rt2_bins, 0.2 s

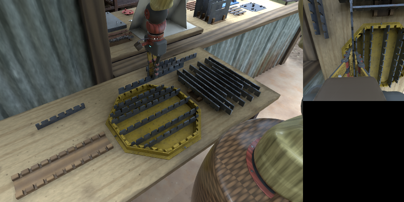R 645 -25 114, 0 -1 -100, -100 -9 0, 6. Base. Camera 13 376 662, 61 -38 -69, -50 -86 3

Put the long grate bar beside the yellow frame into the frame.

0 97 146 127 128 127 128 255 128 128 128
